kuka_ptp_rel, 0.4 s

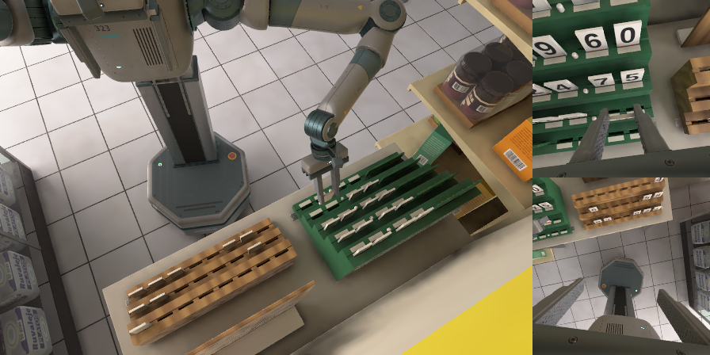R joints 133 10 -80 101 -44 96 -82, 358 54 643, 0 0 -100, 0 -100 0, 128. L joints 56 84 -77 127 49 -67 73, 501 495 181, 41 15 -90, 35 -94 0, 43. Torso joints 828. Base. Camera 867 236 1150, -42 7 -90, 14 99 1

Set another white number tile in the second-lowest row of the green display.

R: PTP_REL {A1 0.02, A2 0.04, A3 0.02, A4 0.07, A5 0.02, A6 -0.02, A7 0.04}
L: PTP_REL {A1 -2.51, A2 -0.85, A3 -0.93, A4 -4.96, A5 -1.46, A6 4.76, A7 -1.58}
L: GRIP(32.8)
